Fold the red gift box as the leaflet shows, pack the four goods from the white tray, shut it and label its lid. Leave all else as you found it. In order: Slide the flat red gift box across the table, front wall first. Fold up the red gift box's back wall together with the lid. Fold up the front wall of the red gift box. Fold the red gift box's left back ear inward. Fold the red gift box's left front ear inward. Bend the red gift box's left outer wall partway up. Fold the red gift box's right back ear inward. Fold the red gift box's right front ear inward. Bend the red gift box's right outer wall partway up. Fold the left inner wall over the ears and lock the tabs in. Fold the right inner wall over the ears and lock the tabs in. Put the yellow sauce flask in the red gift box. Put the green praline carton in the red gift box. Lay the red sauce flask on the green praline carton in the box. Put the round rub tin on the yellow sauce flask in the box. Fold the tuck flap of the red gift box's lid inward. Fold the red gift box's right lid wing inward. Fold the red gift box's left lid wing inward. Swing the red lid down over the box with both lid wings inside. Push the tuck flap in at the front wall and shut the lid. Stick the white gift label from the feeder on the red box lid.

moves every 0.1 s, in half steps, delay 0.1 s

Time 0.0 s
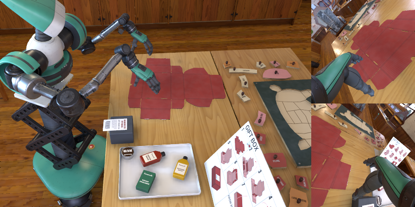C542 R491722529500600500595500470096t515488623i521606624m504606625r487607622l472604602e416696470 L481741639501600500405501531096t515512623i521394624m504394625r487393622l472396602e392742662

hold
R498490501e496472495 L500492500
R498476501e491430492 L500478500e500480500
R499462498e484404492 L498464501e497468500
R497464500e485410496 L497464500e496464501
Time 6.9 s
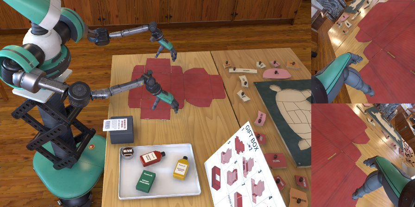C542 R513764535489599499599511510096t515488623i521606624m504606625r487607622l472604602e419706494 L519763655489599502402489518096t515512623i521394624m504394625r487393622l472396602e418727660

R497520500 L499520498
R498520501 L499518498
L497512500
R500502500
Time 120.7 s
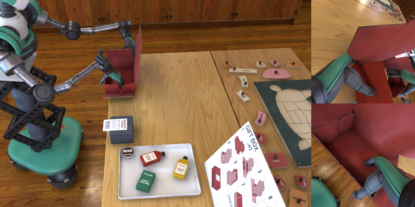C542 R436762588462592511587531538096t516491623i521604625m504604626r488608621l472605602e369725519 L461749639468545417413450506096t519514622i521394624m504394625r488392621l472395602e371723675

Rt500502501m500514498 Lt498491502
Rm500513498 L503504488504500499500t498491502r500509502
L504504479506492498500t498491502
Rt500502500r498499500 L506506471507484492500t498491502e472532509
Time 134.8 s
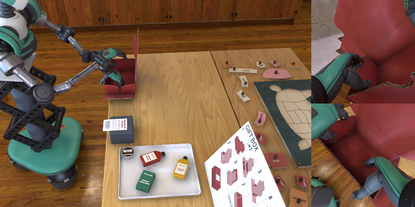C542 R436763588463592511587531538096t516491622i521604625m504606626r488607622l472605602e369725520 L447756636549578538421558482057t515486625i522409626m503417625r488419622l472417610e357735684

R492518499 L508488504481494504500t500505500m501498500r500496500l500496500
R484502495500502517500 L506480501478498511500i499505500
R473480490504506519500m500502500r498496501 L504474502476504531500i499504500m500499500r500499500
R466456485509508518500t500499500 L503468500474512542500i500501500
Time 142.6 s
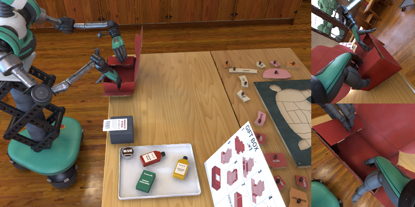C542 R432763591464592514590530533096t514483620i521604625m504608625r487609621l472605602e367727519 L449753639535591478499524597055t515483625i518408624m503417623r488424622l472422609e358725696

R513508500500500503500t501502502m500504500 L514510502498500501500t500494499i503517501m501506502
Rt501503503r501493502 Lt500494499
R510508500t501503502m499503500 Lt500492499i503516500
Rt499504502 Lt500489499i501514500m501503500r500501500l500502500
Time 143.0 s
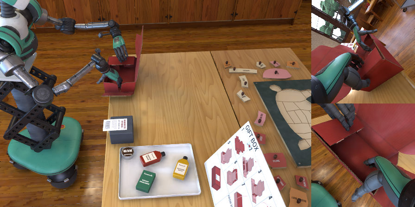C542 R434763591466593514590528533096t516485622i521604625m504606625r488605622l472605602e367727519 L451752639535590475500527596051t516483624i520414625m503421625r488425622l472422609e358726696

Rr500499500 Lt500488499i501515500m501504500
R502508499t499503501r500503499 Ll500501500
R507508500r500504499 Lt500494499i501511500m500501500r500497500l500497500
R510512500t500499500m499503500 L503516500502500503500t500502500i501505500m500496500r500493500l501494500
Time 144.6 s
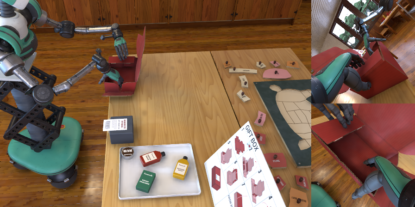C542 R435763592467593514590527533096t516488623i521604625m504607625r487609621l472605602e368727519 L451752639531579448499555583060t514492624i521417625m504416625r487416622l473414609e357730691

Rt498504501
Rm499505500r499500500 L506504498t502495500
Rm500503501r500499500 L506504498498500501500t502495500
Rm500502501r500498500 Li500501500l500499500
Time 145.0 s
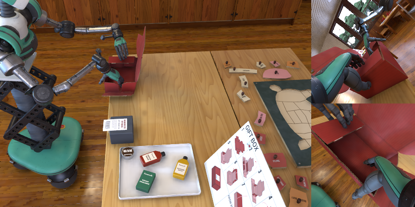C542 R435763592467593514591527533096t515488623i521604625m503610624r487611621l472605602e367727519 L451752639531579448499556583059t515491624i521417625m504416625r488416622l473414609e357730691

L505506504t500498500i500505500m500505500r500505500l500504500
Rm500501502r501498501 L506512511503500500500t500499500l500504500
Rm500500502r501498501 L507516512506500501500m500505500
L506518508508500501500t500491500i499504500m500499500r500504500l500504500
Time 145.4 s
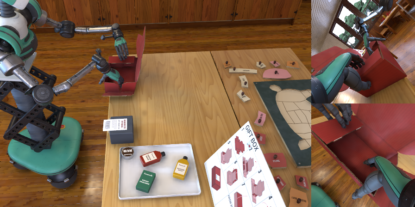C542 R435763591468594515591526533096t515489623i521604625m504610625r487608621l472605602e367727519 L451753641531580448499555584056t515491624i522418625m504421625r488421622l473418610e358729692

Rt498503501m500499502 L506520505511500502500
Rm500498502 L507522502514500502500
Rt498503501 L507524502516500501500
Rm500496502 L506528501516498501500
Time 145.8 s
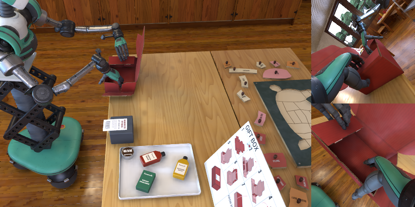C542 R435763591468594515591526532096t515488623i521604625m504610625r488607622l472605602e367727519 L451754641531583454500549587052t515483624i521414625m504418625r488424622l473421610e358728692

L507530500514498502500
Rm501495501
Rm501494502
Rm501493502
Rm501492502
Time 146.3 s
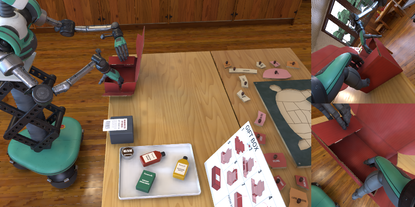C542 R435763591468594515591526532096t515488623i521604625m504610625r488607622l472605602e367727519 L451754641531584456500546589052t515482624i520413625m503417624r488424622l473421610e358728693

hold
Rm501491502
Rm501490502
R499522498
Rm500492502
hold
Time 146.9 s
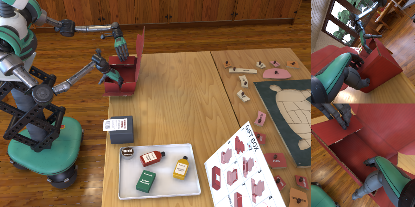C542 R435764592467593514591527532096t515488623i521604625m505604626r488608621l472605602e368727520 L451754641531584456500547588052t515482624i520413625m503417624r488424622l473421610e358728692

Rm499498501r500498500
Rm499500501
Rm499501500r500498501
Rm499502500
hold
Rm499503500
Rm499504500r499498501
Rm498505500
Rm498505499
Rm498506499
Rm499507499
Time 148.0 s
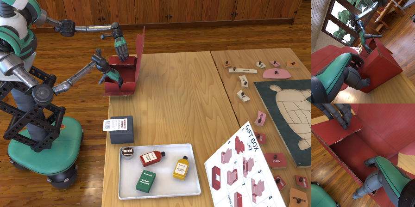C542 R435763592467593514590527533096t514489623i521604625m504603626r487607621l472605602e368727520 L451754641532584456500547588052t515482624i520413625m503417624r488424622l473421610e358728692

Rt499502500m499507499
hold
Rt500501500m499508499
hold
Rt501500500m499509498 L507530500
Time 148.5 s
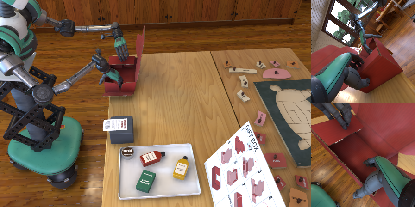C542 R435764592467593514591527533096t514490623i521604625m504604626r488607621l472605602e368727520 L451754641531584456500547589052t515482624i520413625m503417624r488424622l473421610e358728692

hold
Rm499509498
Rt500499500m499508499
Rt500498500r499498501
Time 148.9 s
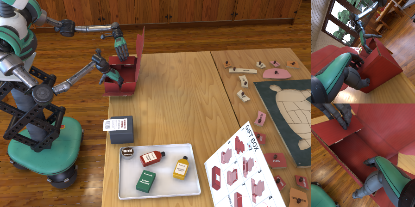C542 R435764592467593514591527533096t515488623i521604625m504607625r488607621l472605602e368727520 L451754641532584456500547589052t515482624i520413625m503417624r488424622l473421610e358728692

Rt500498500
Rt500499500
Rm499506500r499497501
R496522498
R486524498m500506500
R483524498 L506526501504498505500
R487524500m500503501 L507520502497498502500
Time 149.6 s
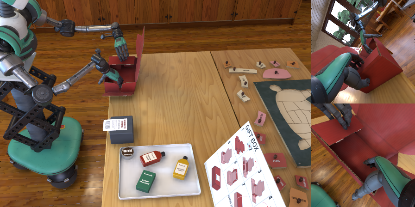C542 R434764591468593514591526533096t515487623i521604625m503610624r487607622l472605602e367727519 L451754641531584456500547588052t515482624i520413625m504417624r488424622l473421610e358728692

Rm500499501r500498501 L506512505490498503500
Rm500498502 L506504508487498502500
Rm501497502 L506498508488500501500
Rm501496502r500499500 Lt501498500i500507500
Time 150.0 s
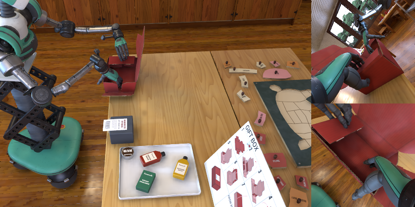C542 R433764591468594515591526532096t515487623i521604625m503612624r487605622l472605602e366728518 L451754642531580448499555584051t515483624i521416626m504419625r488424622l473421610e358730691

Rm501495503 L506504501503500500500t501494499i500506499m500503500r500502500l500502500
Rt500501501m501494503r501500500 L505510496508498501500l500503500
Rm501494503r500501500 L505514496511498502500t500494499i500506500r500502500
Rt500503501m501493503r500502500 L505518496513500500500
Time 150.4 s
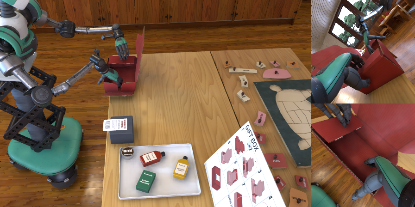C542 R434764591469594515591525532096t515486622i521604625m504611624r487605622l472605602e366728518 L451754642531580449499554584049t516483624i521417625m504420625r488425622l472423610e358729691

Rm501491503 L503522498516500501500
Rm501490503r500501499 L503524498516500501500i500509500m500503500r500501500e502492509
Rt500502500m501489503 L504524499514500502500t500498500
Rm501488503 Li500510499
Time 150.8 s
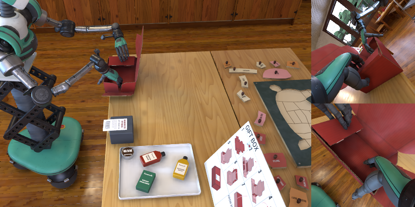C542 R434764591468594515591526532096t515488623i521604625m504611624r487607622l472605602e366728518 L451755641531584456499547588047t516480624i521416625m504419625r488426622l472424610e358728693

Rt499500500m501487503
Rt500498500
Rt500498500m501486504
hold
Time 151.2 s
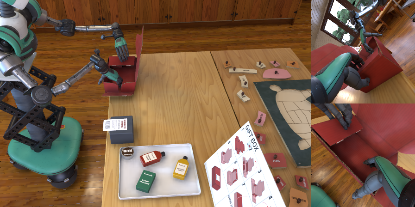C542 R434764591468594515591526532096t515488623i521604625m505609624r487607621l472605602e366728518 L451755641531585457499546589047t516480624i521417625m504420625r488427622l472424610e358728693

Rm499489503 L504526499
Rr500499501 L503530498510500503500
Rm498493502 L503532498515500504500i500509500
Rm498494502 L503536498517500502500
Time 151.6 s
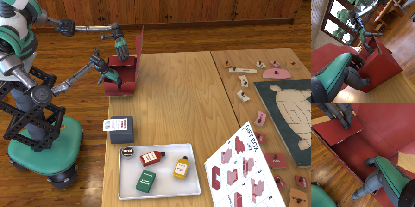C542 R433764592468594515591526533096t515488623i521604625m505603626r487607621l472605602e366728518 L451755641531585457499545589047t516480624i521417625m503420625r488427622l472424610e358727693

Rm498495501 L505538496515498504500
hold
Rm498495501r501498501
Rm498496501 L504538499
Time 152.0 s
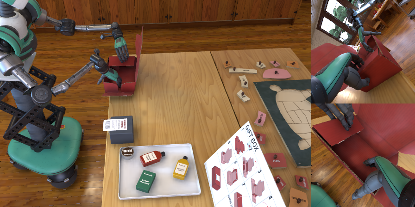C542 R433764592468594515591526533096t515488623i521604625m505604626r487608621l472605602e366728518 L451755641532587461499541591047t515480624i520416625m503419625r488427622l472424610e359727693

hold
Rr502497501 L504532502502500503500
Rm497497501 L504518509488500504500
Rm497498500 L504506515478500504500m501504500
Rm497499500r501497501 L505492516474500502500
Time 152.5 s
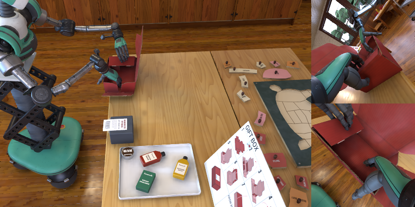C542 R433764592468594515591526533096t515487623i521604625m505603626r487608622l472605602e366728518 L451755641531585457499546589047t515480624i520416625m503418625r488427622l472424610e358728693

Rm497501500 L502486513478500501500t500496500m500503500r500501500l500502500
L503490508486500501500t500494500i500505500m500503500r500502500
Rm498503500 L502496506490500500500t500495500i500505500m500503500r500503500l500503500
Rt499502501m498504500r501497501 L504498505491500502500t500495500i500505500m500503500r500503500l500503500
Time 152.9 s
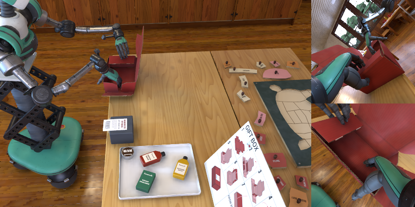C542 R433764592468594514591526533096t515487623i521604625m504602626r488607621l472605602e366728518 L451753644531577444499559581040t515480624i521425625m504424625r488428622l472426610e358729692

L502498506493500500500t500495499i500505499m500503500r500503500l500503500
Rm498505500 L503500508493500500500t500494499i500504499m500503500r500503500l500503500
Rm498506500r501496501 L503500508493500500500i500503500m500503500r500503500l500503500
Rt500503501 L504500505491500502500i500503500
